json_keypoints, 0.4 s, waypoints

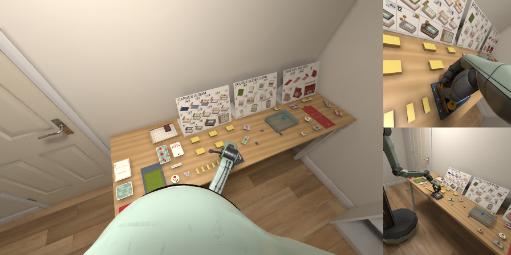R 515 -311 57, 1 -1 -100, 83 -56 1, 13, tips 20 39 149, 32 71 150, 7 72 149, -13 49 74. Base. Head -10 52. Camera 104 -13 928, 61 -11 -79, -17 -98 0
{"arm": {"points": [513.1, -310.1, 177.5, 500.7, -301.5, 57.2, 528.4, -320.4, 57.7], "thumb": [19.7, 38.5, 148.7], "index": [31.8, 70.6, 150.0], "middle": [7.2, 71.6, 149.0], "ring": [-13.3, 48.6, 73.6]}, "base": [0.0, 0.0, 0.000], "head": [-0.176, 0.906]}

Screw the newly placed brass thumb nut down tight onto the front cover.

{"arm": {"points": [513.8, -309.2, 176.3, 508.5, -303.0, 56.2, 521.3, -319.1, 56.5], "thumb": [22.7, 67.6, 138.1], "index": [28.3, 56.9, 145.1], "middle": [7.0, 60.1, 143.6], "ring": [-13.3, 50.1, 69.2]}, "base": [0.0, 0.0, -0.001], "head": [-0.174, 0.906]}
